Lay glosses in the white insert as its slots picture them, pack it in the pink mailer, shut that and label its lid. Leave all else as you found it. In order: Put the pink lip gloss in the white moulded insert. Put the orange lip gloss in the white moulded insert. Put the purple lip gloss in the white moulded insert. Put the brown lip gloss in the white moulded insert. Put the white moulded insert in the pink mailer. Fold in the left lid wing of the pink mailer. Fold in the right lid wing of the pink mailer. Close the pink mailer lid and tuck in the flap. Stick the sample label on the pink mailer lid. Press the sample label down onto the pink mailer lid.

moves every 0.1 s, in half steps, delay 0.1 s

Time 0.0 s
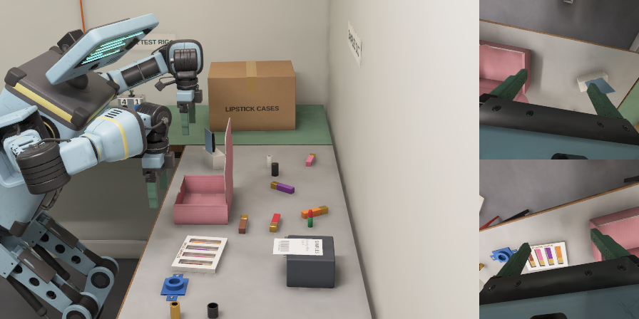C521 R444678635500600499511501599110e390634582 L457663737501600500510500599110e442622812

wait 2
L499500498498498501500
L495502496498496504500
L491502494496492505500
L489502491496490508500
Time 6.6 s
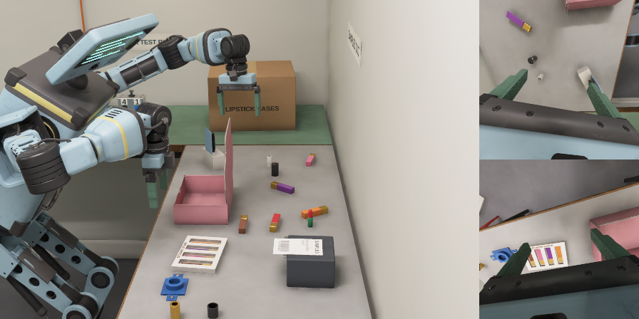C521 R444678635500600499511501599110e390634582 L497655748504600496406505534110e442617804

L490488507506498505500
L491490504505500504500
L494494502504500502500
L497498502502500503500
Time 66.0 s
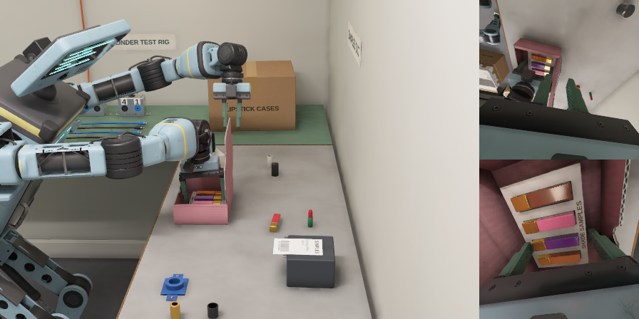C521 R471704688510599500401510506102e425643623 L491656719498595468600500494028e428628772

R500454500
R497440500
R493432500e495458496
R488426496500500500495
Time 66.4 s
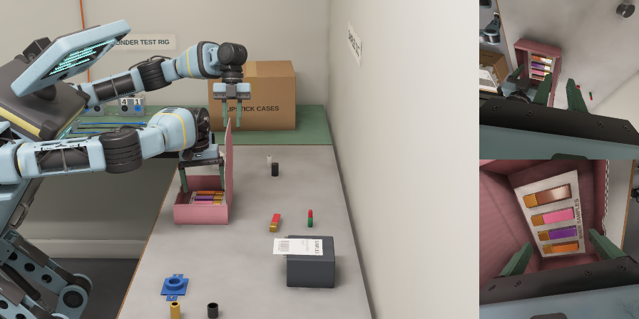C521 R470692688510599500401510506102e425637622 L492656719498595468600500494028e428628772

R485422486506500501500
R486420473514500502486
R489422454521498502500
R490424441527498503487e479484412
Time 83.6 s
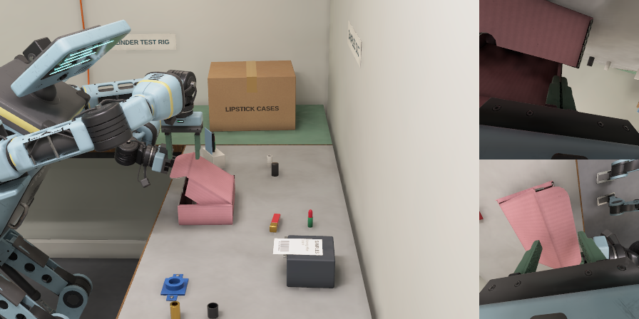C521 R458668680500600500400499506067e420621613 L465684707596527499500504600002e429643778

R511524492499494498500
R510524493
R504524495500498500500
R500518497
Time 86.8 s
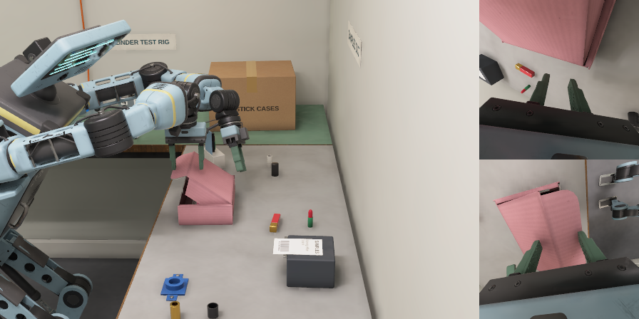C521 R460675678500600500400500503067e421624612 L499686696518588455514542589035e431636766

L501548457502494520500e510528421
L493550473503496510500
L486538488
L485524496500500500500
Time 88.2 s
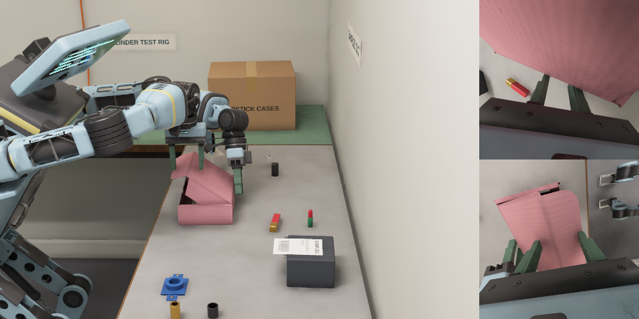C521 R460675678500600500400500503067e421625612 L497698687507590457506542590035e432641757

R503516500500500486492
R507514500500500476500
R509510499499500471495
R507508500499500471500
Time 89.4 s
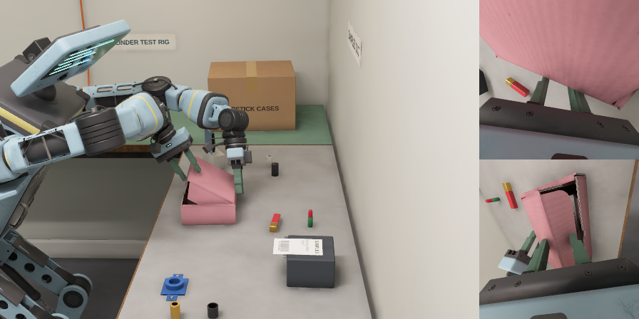C521 R463681678554584499416554502039e418621605 L497698688507590457506542590035e432641757

R494526499498500477500
R496526498499502481500
R497522500500502493496
R497516500500500510500
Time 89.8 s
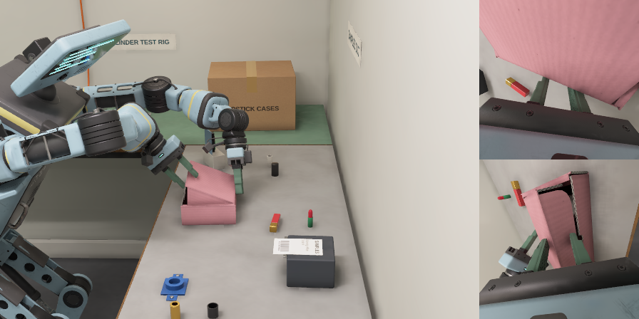C521 R461686679566575499425566502039e419623606 L497698688507590457506542590035e432641757

R497512500501500522500
R499508498501500522497
R500506500500500514509
R500504500500502507500
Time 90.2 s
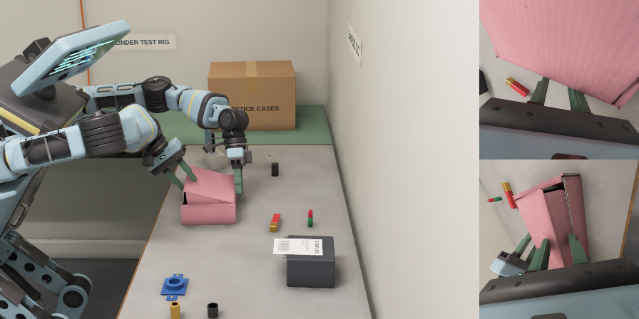C521 R460687678557582499418557502033e419624605 L497698688507590457506542590035e432641757

hold
hold
R500500500501500504500
R497500500501500512500e499498498
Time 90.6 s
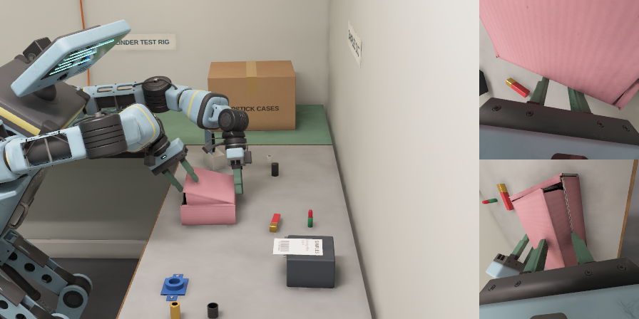C521 R460688679555584499416555502044e419624605 L497698687507590457506542590035e432641757

R497502500501500522500
R494504499502500533500
R491506501502500540500
R490508500500498542500
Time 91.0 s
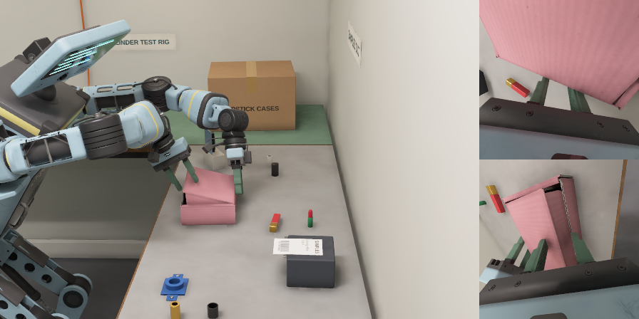C521 R459688678538592499408538503044e420625606 L496698687507590457506542590035e432641758

R491510501500498542500e509518516
R493512500501500543500e509518520
R496514501502500540500
R497516500501500536500
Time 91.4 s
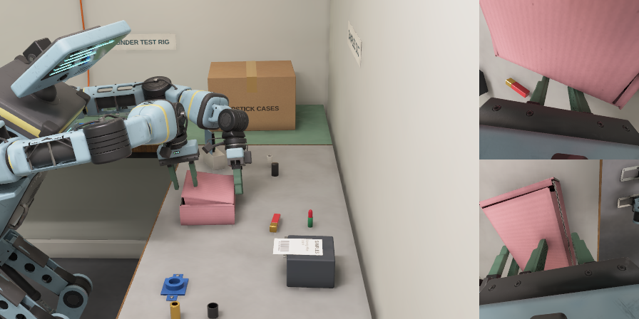C521 R458690678508600500400508502044e422629609 L496698687507590457506542590035e432641758

R498518501501500529500
R498518501501500519500
R500516500
R500514500500500503500
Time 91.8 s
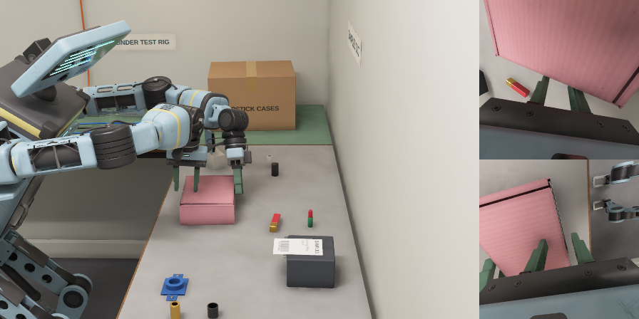C521 R457692678490600501401490502044e423634612 L497698687507590457506542590035e432641758

hold
hold
R500496500
R499486498
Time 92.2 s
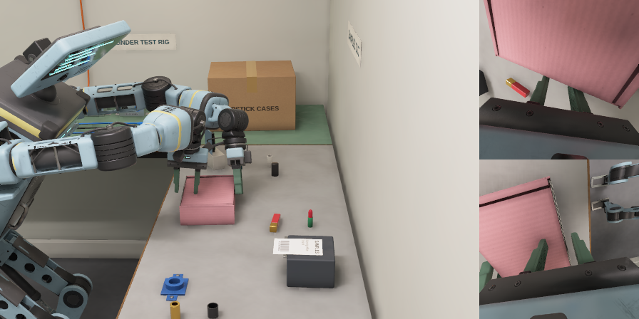C521 R457693678490599501401490502044e423634613 L496698687507590457506542590035e432641758

R506470491499500496500
R513460476499500491497
R528468450498502480500e484472457
R541484427498502470500e478472437
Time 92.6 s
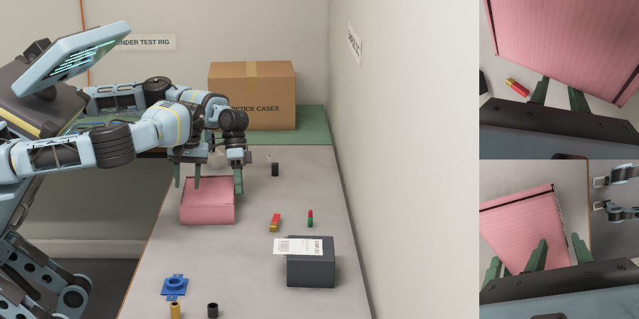C521 R459687675495600500400495503044e421630608 L496698687507590457506542590035e432641758

R551494410496502463500
R554500403497502461500
R555498402497502458500 L504494499
R555498402495502459493 L507490500
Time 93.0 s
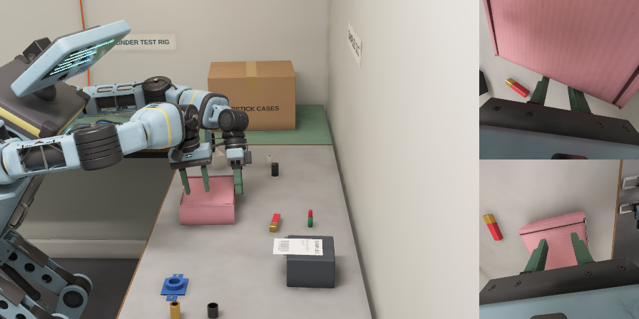C521 R470685656522597498403522504041e415628591 L497698687507590457506542590035e432641757

R557498401495502459500e459504429 L510478497504500499500
R555498402497502458500e458506434 L513464498507500500500
R552496401497502458500 L508448497512498499500
R552496401497502458495 L499440496516498501497
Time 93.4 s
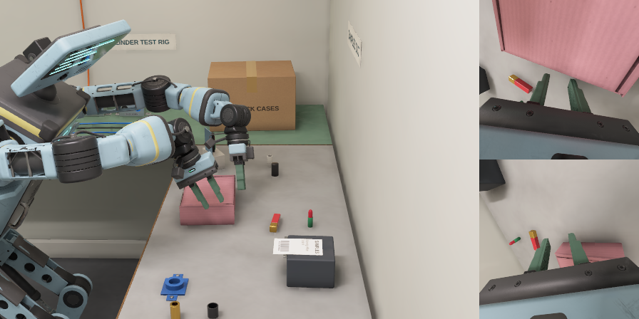C521 R482685635551586495414551505034e405630576 L499692687507592460506539592035e432637752

R554496403497502458500 L489432498516498501500
R552496401497502458500 L476434500513498501500
R552494401498502460500 L466438504510498500500e489444513
R552492404498500460496e462530461 L463446507508498501496
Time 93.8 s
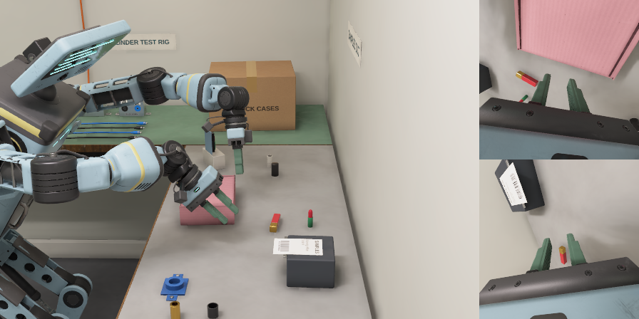C521 R494684613575566493434575505029e396637564 L495678687507595470504529595032e430627750

R549492406497500461500 L472458505
R543494413498502462500 L481474504502500503500
R534494434499502471500 L491488501
R521498458499500481500
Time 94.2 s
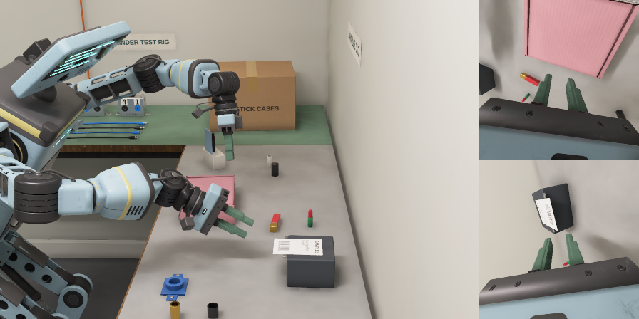C521 R504683594590543492457590504025e390644559 L490670688506596474503526596028e428622753

R510496480
hold
R500498500499500498500
hold
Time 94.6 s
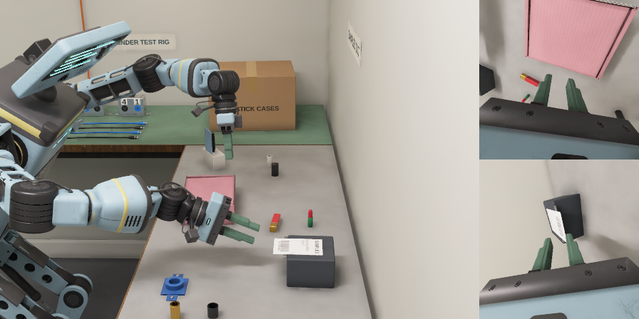C521 R506682590592538492462592504025e390646558 L490670688506596474503526596028e428622752

hold
R506506501500502500500
R512512499
R519520499
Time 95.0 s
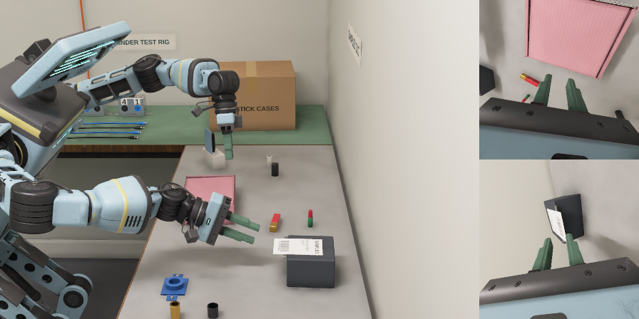C521 R507683591592537491463593503025e391647559 L490670688506596474503526596028e428622752

R527524496500502500500
R532520497
R532514497500502500500
R532508497e525498521
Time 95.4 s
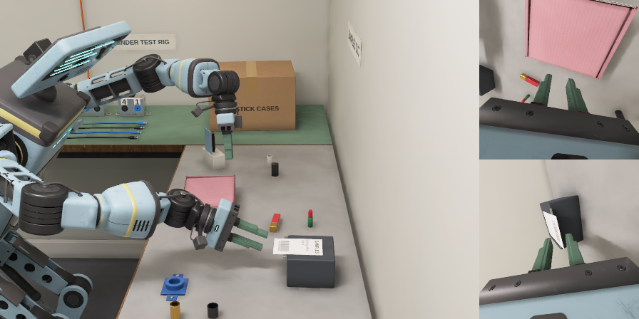C521 R513687590592538490463593504025e395649563 L490670688506596474503526596028e428622752

R529504496
R522500497
R513502501
hold
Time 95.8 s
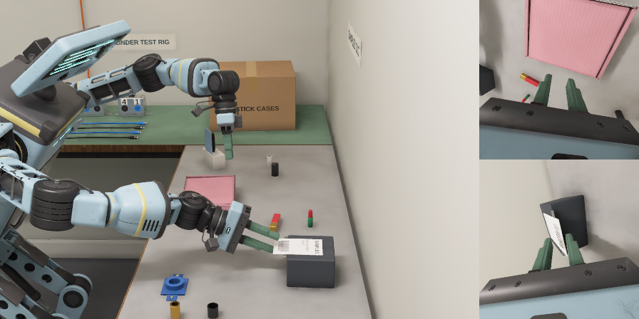C521 R518688589592538490463593504025e399648566 L490670688506596474503526596028e428622752

hold
R500500500500500500475
hold
hold
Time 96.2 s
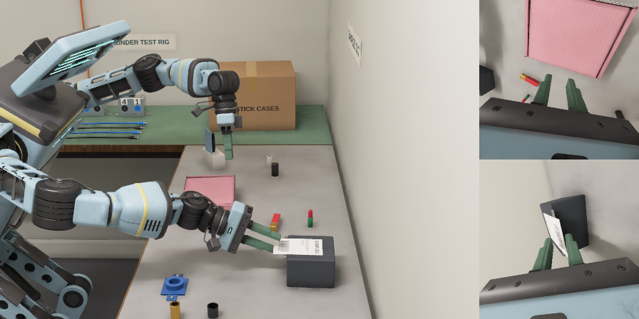C521 R519688589592538490463593504010e399648566 L490670688506596474503526596028e428622752

R500500500
hold
hold
R496504501
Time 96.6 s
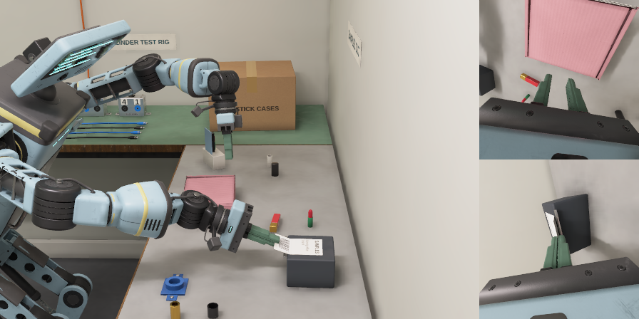C521 R519687589593536490464593504000e399649566 L490670688506596474503526596028e428622752

R491498501
R484488502
R474472501 L498498501
R468456500
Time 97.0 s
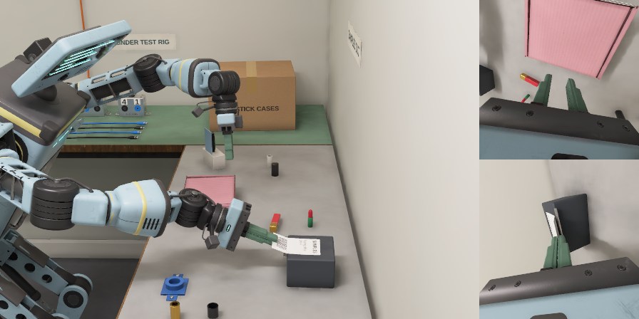C521 R516684589592537490463593504000e397647564 L490670688506596474503526596028e428622752

R465452506
R462448512
R461444521
R462446539500498500500e483472490
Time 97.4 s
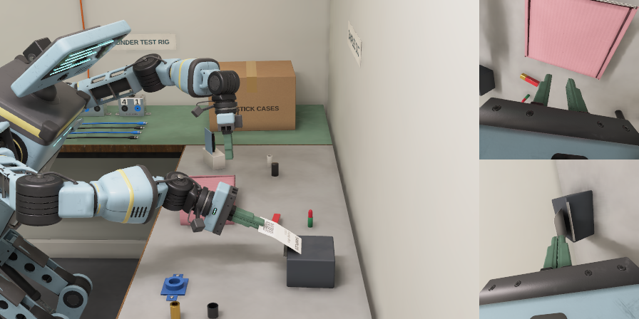C521 R508673592592538490463593504000e391642560 L490670688506596474503526596028e428622753

R463454556e493472497 Le498498501
R462470571500498500500e503482505
R460486582501498502500e511492509
R460492585500496500500e516494513
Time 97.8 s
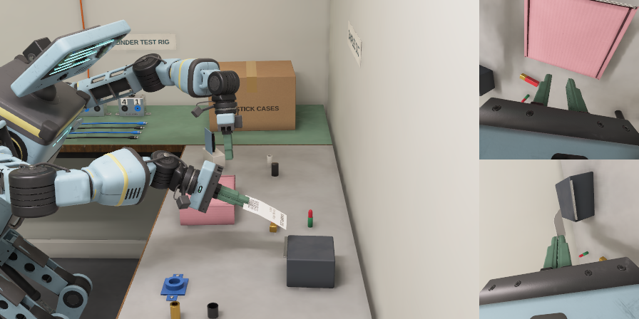C521 R499666606592538492462593504000e391638560 L490670688506596474503526596028e428622752

R458498586e523494518
R457500587500498500500e525490521
R458500589500498500500
R457502587500496500500
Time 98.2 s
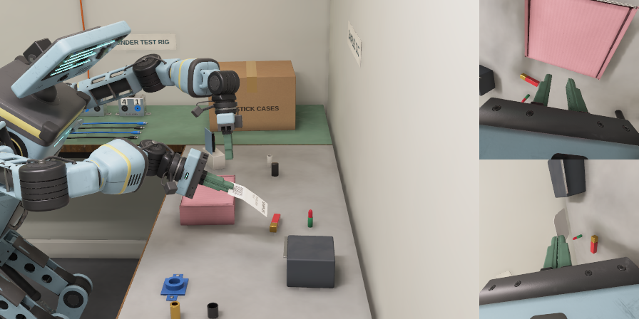C521 R490666625592538493462593503000e397636565 L490671688506596474503526596028e428623752

R457498587
R457502587501498502500
R458500589501498502500e544486552
R457502587500496500500e543486558
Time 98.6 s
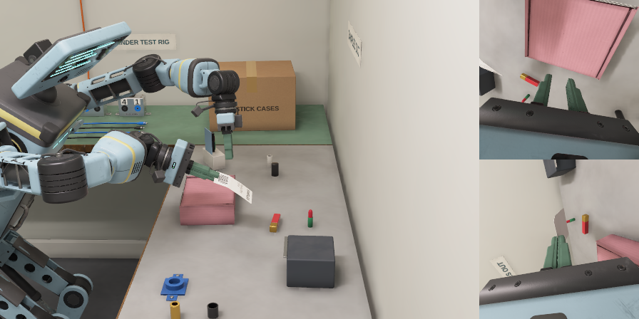C521 R480666644592538495462593503000e405634574 L490670688506596474503526596028e428622752

R457500587e544490562
R455504586e545496566
R457500587500498500500e543494570
R459506583500496500500e538496574
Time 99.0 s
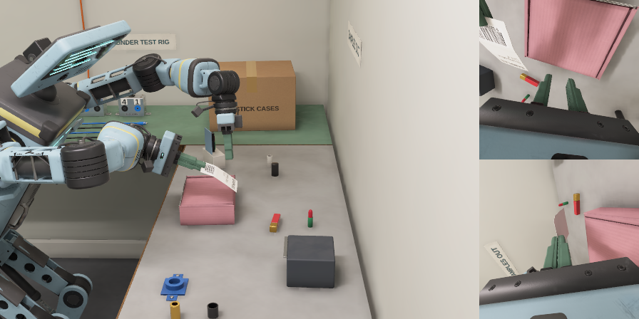C521 R471666662593537497463593502000e414633588 L490670688506596474503526596028e428622752

R460512582
R463528573498498501500
R469538564500498500500
R478536545500498500500
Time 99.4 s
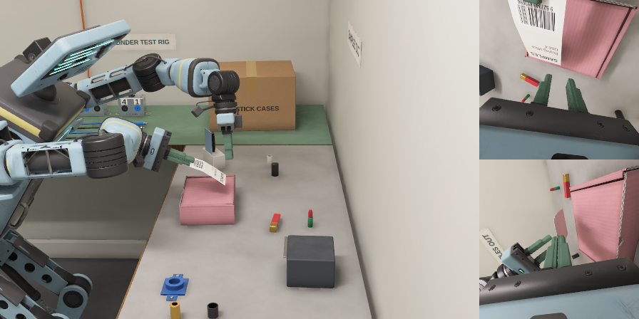C521 R463671678593537498463593501000e421636604 L490670688506596474503526596028e428622752

R487526526
R494514512
hold
hold
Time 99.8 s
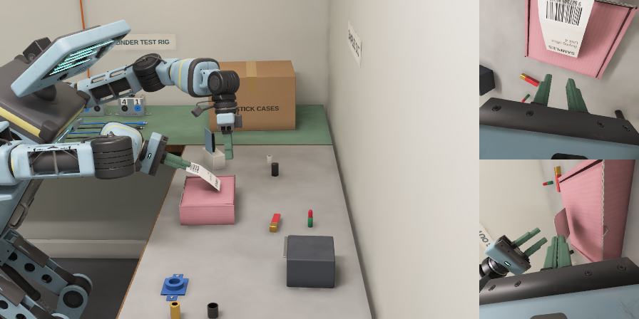C521 R461674682593537499463593500000e423638608 L490670688506596474503526596028e428622752

hold
R503504500 L499506498504500499500
R505510504 L498516497512500499500
R509522509e504508512 L494528492519500499500
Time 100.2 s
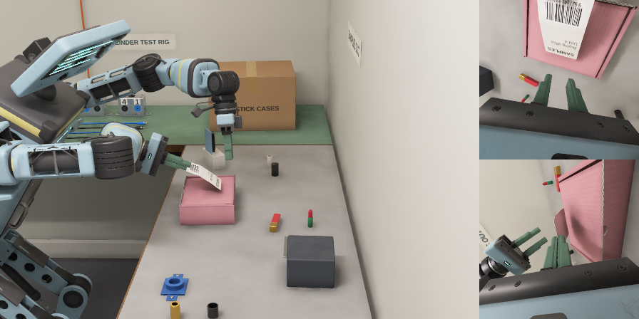C521 R461675682593537499463593500000e423639609 L490671687507597477503523597028e428622751

R511530509e504508512 L493538490524498500500
R510534507 L492544489527498500500
R506536505500502500500 L493544490526498499500
R501544502 L493548493517500500500
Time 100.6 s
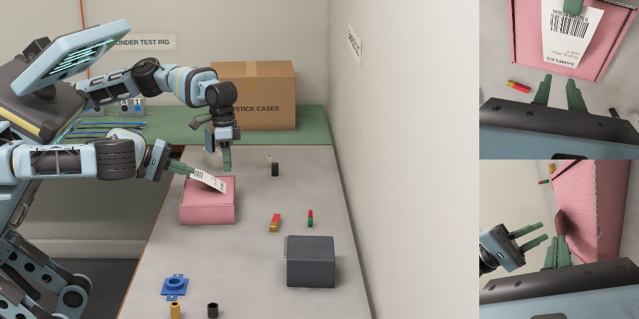C521 R463683684593538498462593501000e424642611 L488681685507600496502504600028e428624740

R498538501 L495542496509500499500
R496532501 L497540500
R496524501 L497534500
R497516500 L497526500
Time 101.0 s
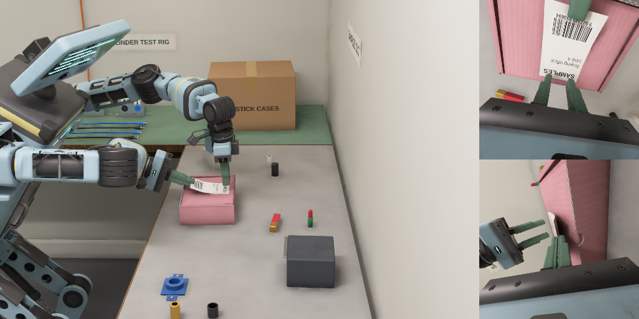C521 R463690684593538498462593501000e424647612 L487689685507600500502500600028e429628739

R497510500 L498520501
R497506500 L500514500
L500510500
hold
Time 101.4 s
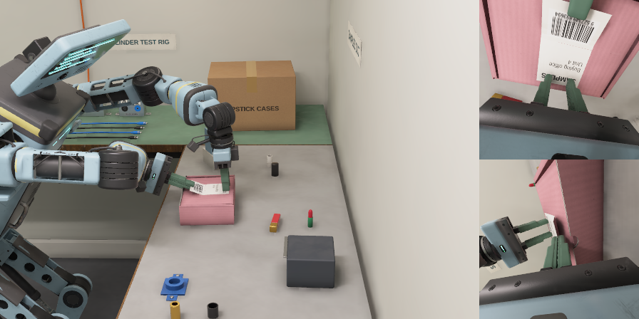C521 R463691684593537498463593501000e424648613 L487692685507600499502500600028e429630739

hold
R498500501501500502510
R498498501501500502513
R496498501
R490500500
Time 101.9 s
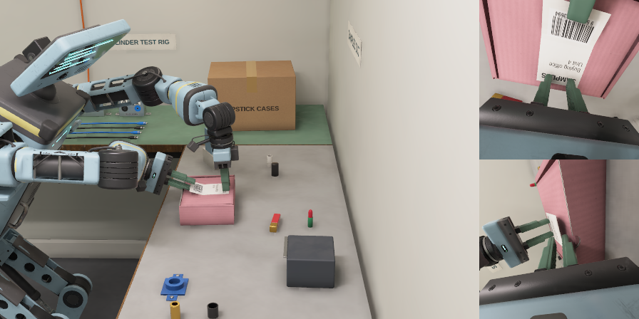C521 R463690684593537498463593501012e424647613 L487692685507600499502500600027e429630739

R478498501
R467496499500498503504e501492504
R466492487501500504500
R469486470500500507506 L500504500
